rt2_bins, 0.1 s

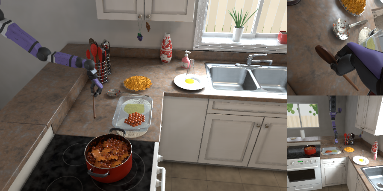R -44 -595 57, -30 40 -86, 28 -83 -49, 0, tips 16 40 121, 22 55 121, 3 54 122, -12 52 119, -27 54 107. Base. Camera -1494 -1070 1032, 83 6 -55, 7 -100 0

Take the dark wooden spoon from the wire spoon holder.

0 127 129 123 130 129 129 255 128 128 128 128 128 128 128 128 128 128 128 128 128 128 128 128 128 128
